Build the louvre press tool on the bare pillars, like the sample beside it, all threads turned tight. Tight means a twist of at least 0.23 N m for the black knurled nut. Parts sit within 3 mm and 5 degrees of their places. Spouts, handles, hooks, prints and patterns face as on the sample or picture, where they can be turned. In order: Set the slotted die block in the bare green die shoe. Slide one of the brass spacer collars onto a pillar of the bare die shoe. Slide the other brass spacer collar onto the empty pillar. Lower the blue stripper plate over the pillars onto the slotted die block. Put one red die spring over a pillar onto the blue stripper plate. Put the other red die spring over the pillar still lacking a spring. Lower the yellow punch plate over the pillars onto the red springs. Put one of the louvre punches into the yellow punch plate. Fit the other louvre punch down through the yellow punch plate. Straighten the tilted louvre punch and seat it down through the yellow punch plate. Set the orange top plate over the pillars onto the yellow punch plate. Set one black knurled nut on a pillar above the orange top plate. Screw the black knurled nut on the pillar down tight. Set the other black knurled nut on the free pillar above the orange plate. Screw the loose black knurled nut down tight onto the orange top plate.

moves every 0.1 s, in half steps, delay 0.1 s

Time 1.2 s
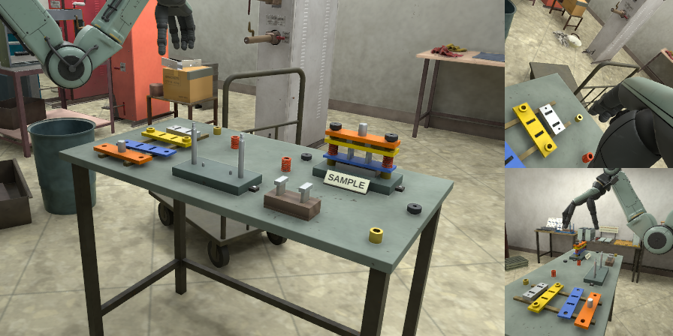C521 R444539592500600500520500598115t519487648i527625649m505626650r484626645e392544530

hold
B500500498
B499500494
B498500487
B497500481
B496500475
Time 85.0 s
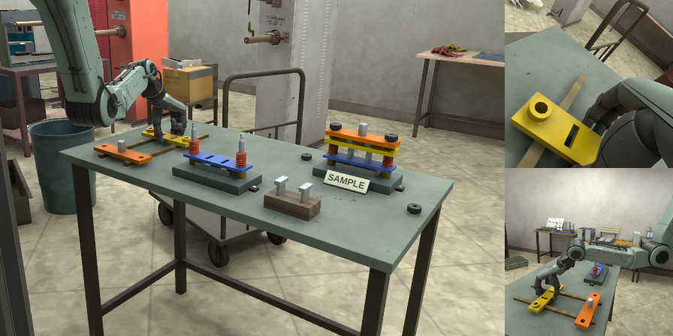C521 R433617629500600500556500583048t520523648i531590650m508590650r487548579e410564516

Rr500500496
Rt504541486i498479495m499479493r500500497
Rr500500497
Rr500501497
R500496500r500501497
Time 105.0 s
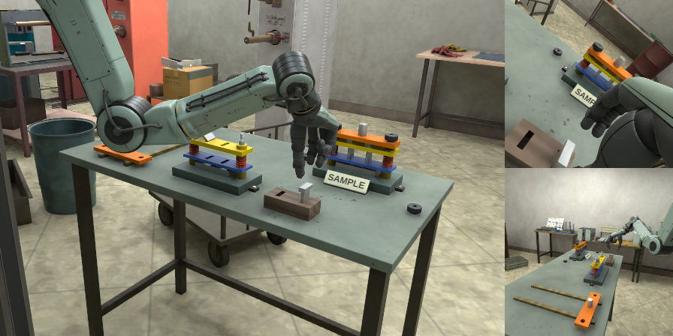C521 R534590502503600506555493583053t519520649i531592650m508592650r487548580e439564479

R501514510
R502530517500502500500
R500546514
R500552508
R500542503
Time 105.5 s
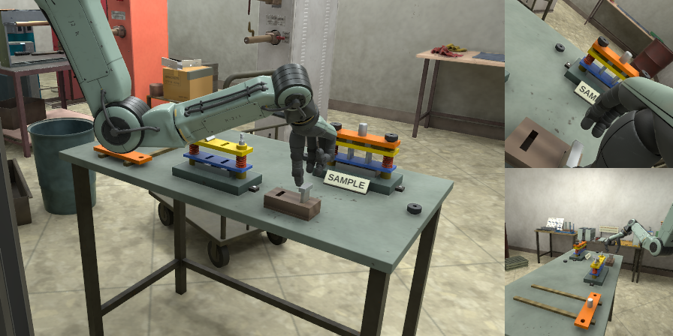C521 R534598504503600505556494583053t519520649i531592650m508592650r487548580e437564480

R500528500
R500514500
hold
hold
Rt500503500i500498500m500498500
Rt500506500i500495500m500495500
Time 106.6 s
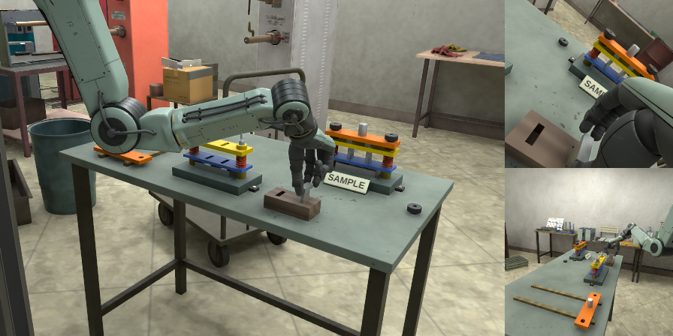C521 R534603505504600505556494583039t519527649i531585650m508585650r487548580e436565480

Rt500504499i500499499m500499499r500500499
Rt501512498i499498499m500498499r500501497
Rt501516497i499497499m499494498r500500496
R500496500t501511498m499495498
R500484500r500500497
R500470500i500495499r500500497
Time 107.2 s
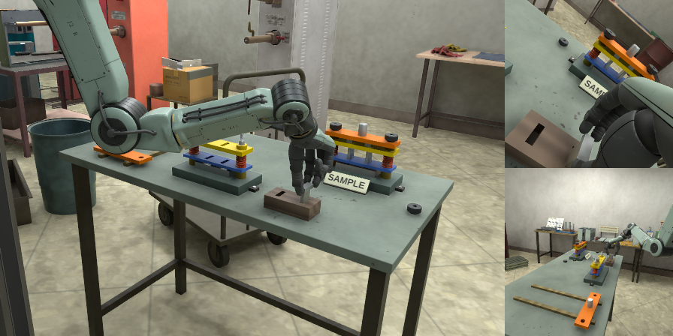C521 R534603505504600505556494583037t520528648i531584650m508584650r487548576e436565480

R500458500r500500497
R499448501t500510498m500494499r500501497
R490438510t500512498i499495499r500501497
R477430519t500513497i499494499m500493498r500501497
R461428535t500514498m500492498r500501497
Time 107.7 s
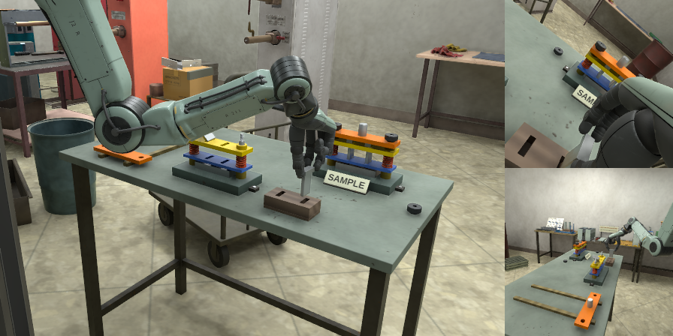C521 R533591506504600505556493583036t520528648i531583650m507584650r487549572e438564481

R448434547t500514497i499493499m500491497r500501497
R439442555t500514497i499497499m501489497r500501498
R435450559
R431460564t499514497m500488497r500501499
R429468565
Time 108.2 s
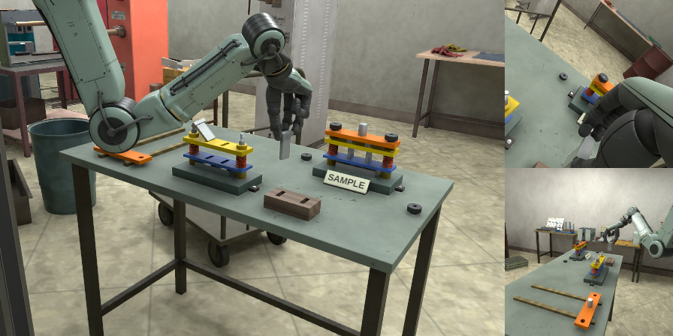C521 R519574519504600505556493583032t520530648i530578649m508585650r487551568e432566484

R428474566
R426478568501498501500
R425486569
R426496568
R431510564i500499500m500487495
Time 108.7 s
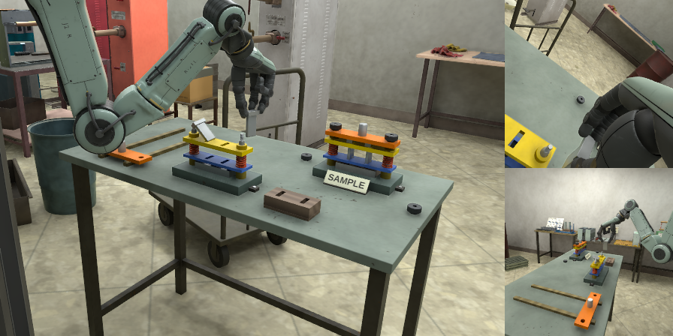C521 R498567538504600505556494583032t520531648i530578649m508585651r486551567e421568488

R438524554
R460532536
R481532518
R494520506
Rt498514496
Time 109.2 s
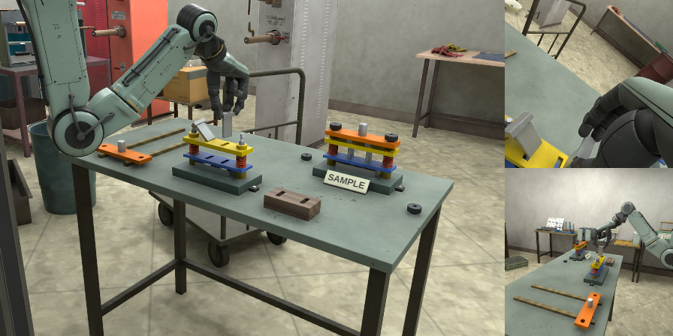C521 R485574550504600505555494583032t520530648i530578649m508585650r486551567e410569485

hold
hold
R500504500504490502500
R500512500506482503500
R501516499506486503500
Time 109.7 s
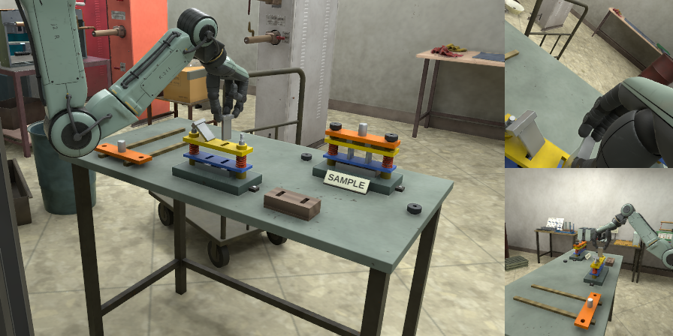C521 R484575550503600507553493585032t520530648i530577649m508585650r486551567e409569485

R500518500503492503500
R499518501501496501500
R500520500
R500536500t498514497i500501501
R500548500
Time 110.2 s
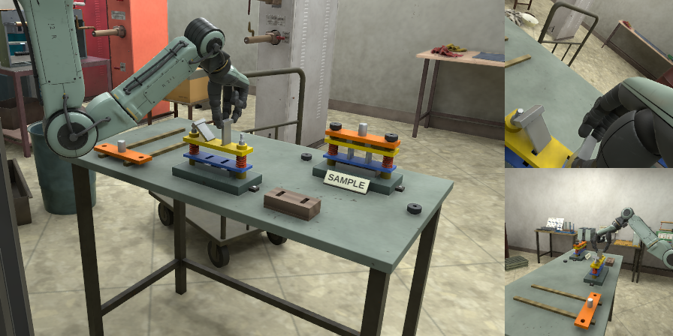C521 R484579550501600510546491588032t519530648i530577649m508584650r486551567e408569484

R500552500i500497499m500489496
R500542500t499510498i500495499m500492498
R500534500500500500500
R503526500
R503516500
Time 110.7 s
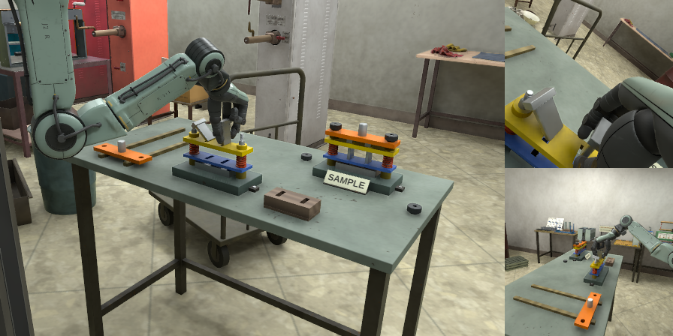C521 R484591550500600510546491588023t518534648i530573648m508579649r486551567e403569482

hold
hold
R503502500
R503496500
R503496500503498506500
R503496497507496513500t499513497i499498499m500491497
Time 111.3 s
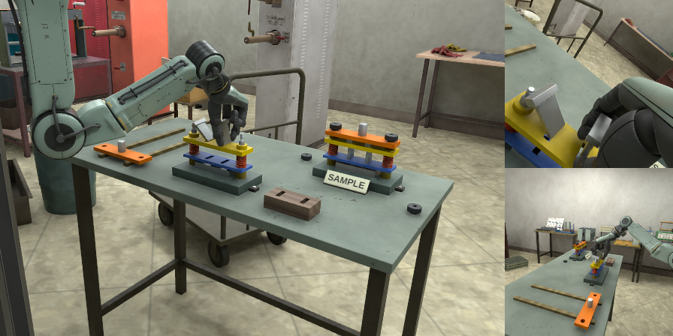C521 R484591550500600510546491588023t518534648i530573648m508579649r486551567e403569482

R504496496510494519500
R506496494512492521500
R504496496511492520500
R503496497507494516500
R501496499504496510500
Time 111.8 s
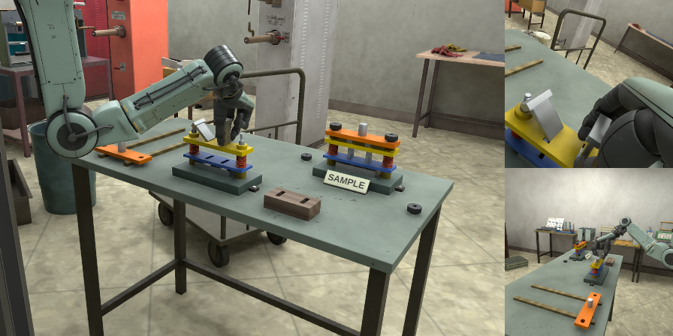C521 R485590550481597518541491591022t518535648i529572648m508580649r486551567e411569485

hold
Rt501513497i500500501m499490497
hold
hold
R500500500496502498500t501512497i500498499
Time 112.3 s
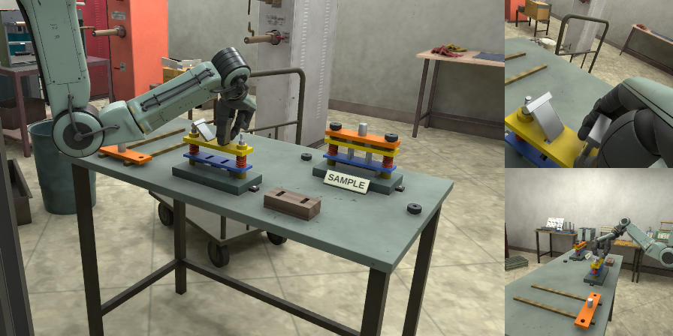C521 R484590550478596519541491591023t518535648i530573649m508580649r486551567e412569485

R499502501493504498500
R497502500
R499504499
R500506500
R500506500
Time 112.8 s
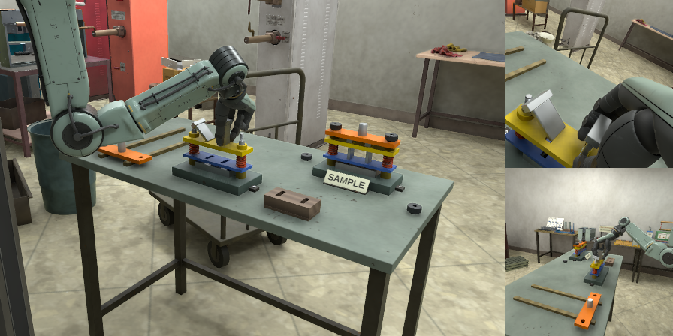C521 R484591550479596517542494590022t519534648i530572648m508579649r486551567e412569485

hold
hold
hold
hold
hold
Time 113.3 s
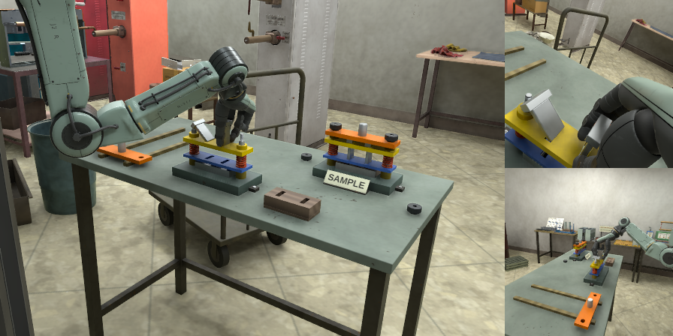C521 R484591550479596517542493590022t519534648i530572648m508579649r486551567e412569485

hold
R500504500t499511497i500501500m500492497
R500502500t499507498i501503501m500493498
Rt499505499i501504501m500495498
Rt499503499m500496499r500500501
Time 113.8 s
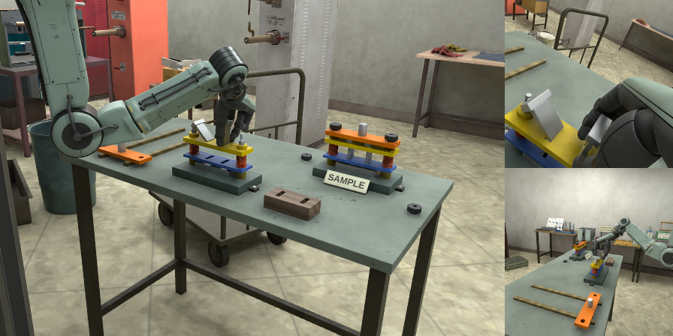C521 R484591550479596517542494590023t519534648i530574648m508579649r486551567e412569485

Rt499502500i500502501m500497499r500500502
Rt499501500r500499503
Rt500501500i500501501m500497500r500499504
R500502500t499500500i500501500m500498500r500498504
Rr500499504
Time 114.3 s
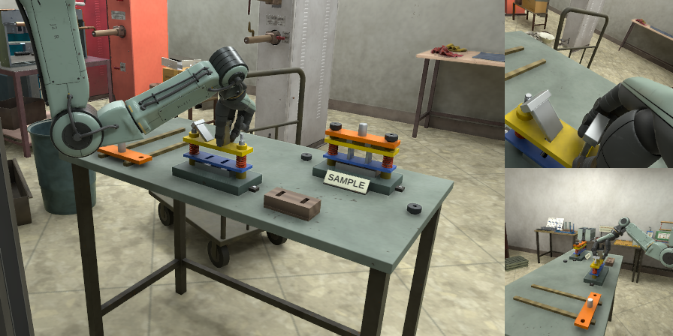C521 R484591550479596517542493590026t519533648i530577650m508580650r487550571e412569485

Rt500501500r500499503
Rr500500503
hold
Rt500501500r500500502
hold
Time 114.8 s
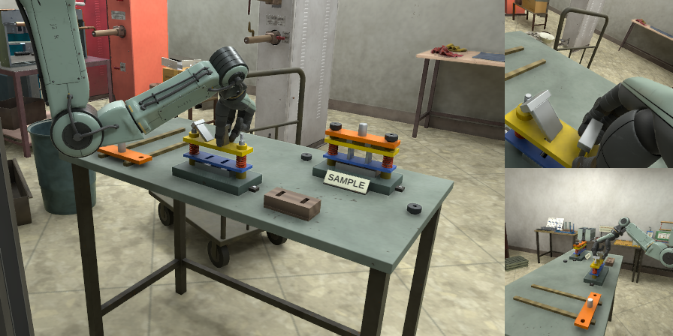C521 R484591550479596517542493590027t519533649i530578650m508580650r487549576e412569485

R500502500499502499500
R499502501496504496500
R497502500493508490500
R496500501489512486500t500501500
R497498503486514483500
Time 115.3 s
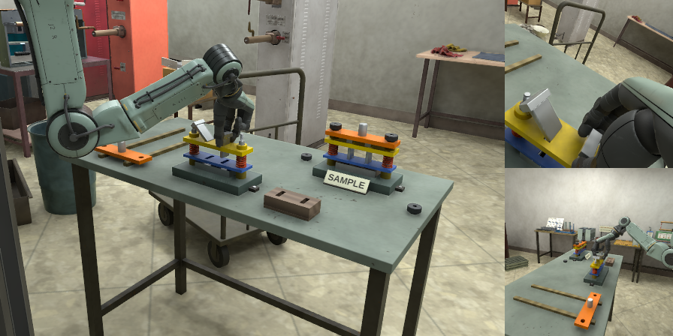C521 R484591550487598512547495588029t519531649i530578650m508580650r487549577e408569484

R499498501488514481500r500499501
R501498501489512483500
R501498501490510487500
R501498501495506491500
R500498500
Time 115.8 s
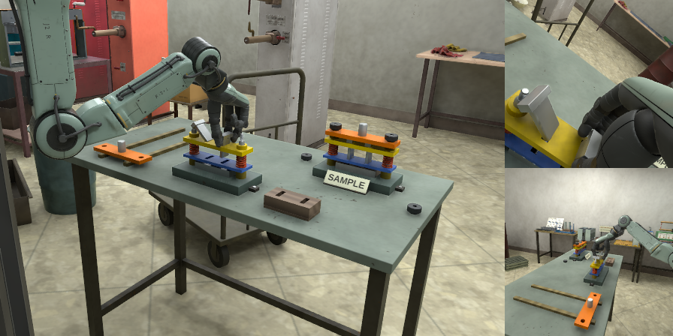C521 R485591550501600503555497583030t519530649i531578650m508580650r487548577e403569481

R500498500500502497500
hold
R500498500500500500500
Rt501502499m500499499
R500500500t500501500m500499500
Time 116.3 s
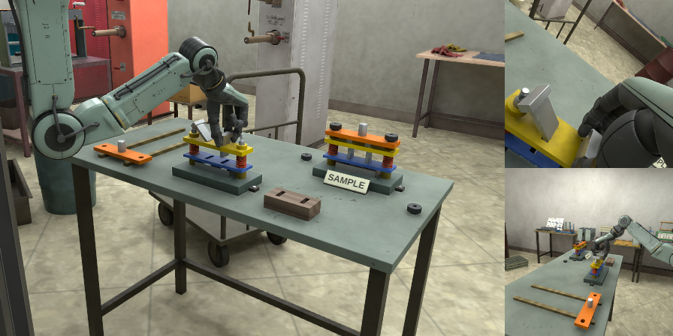C521 R485591550502600503556496583030t519530649i531578650m508580650r487548577e402569481

Rt500499500i500501500m500501500
hold
Rt500499500i500502500m500502500
Rt500499500i500502500
Rt500496500i500505500m500505500
